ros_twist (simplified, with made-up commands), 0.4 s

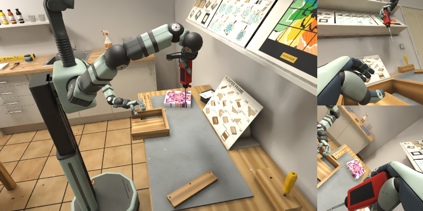R 515 -355 473, 3 15 -99, 34 93 15, 25, tips -17 18 97, 18 51 103, 5 61 105, -13 61 102. L 379 -32 113, 19 -87 -45, -71 20 -68, 38, tips 12 -14 104, 18 -65 105, 4 -64 105, -11 -65 102. Base. Camera 107 -1084 816, 31 79 -53, 92 -40 -7

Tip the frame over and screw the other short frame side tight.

right_twist: {linear: {x: 0.001, y: -0.001, z: 0.000}, angular: {x: 0.00, y: 0.00, z: 0.00}}
right_gripper: {position: 0.010}
right_thumb: {thumb_x: 0.000, thumb_y: 0.000, thumb_z: 0.000}
right_index: {index_x: 0.000, index_y: 0.000, index_z: 0.000}
right_middle: {middle_x: 0.000, middle_y: 0.000, middle_z: 0.000}
right_ring: {ring_x: 0.000, ring_y: 0.000, ring_z: 0.000}
left_twist: {linear: {x: 0.150, y: -0.044, z: -0.001}, angular: {x: 0.19, y: 0.67, z: -0.03}}
left_gripper: {position: 0.038}
left_thumb: {thumb_x: 0.000, thumb_y: 0.000, thumb_z: 0.000}
left_index: {index_x: 0.000, index_y: 0.000, index_z: 0.000}
left_middle: {middle_x: 0.000, middle_y: 0.000, middle_z: 0.000}
left_ring: {ring_x: 0.000, ring_y: 0.000, ring_z: 0.000}
cmd_vel: {linear: {x: 0.000, y: 0.000}, angular: {z: 0.000}}
